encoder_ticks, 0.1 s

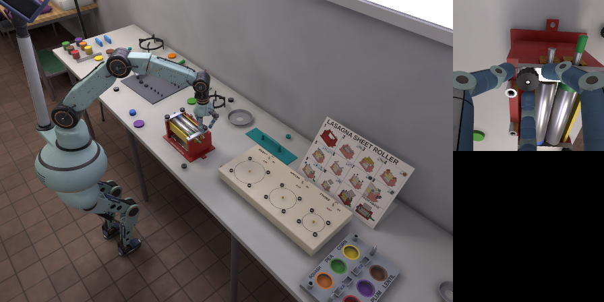R joints 46 38 67 7 69 164, 422 -433 148, 1 -1 -100, -85 53 -1, 35, tips 0 -26 147, 22 13 146, -22 12 147. Torso joints 261. Base. Camera -436 -1447 1250, 51 51 -69, 71 -70 0
2568,2478,2812,2123,2829,3916,35,0,-26,147,22,13,146,-22,12,147,261,0,0,2048

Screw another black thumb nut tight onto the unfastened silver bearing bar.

2567,2479,2810,2122,2830,3727,36,0,-26,146,23,13,147,-22,12,146,261,0,0,2048
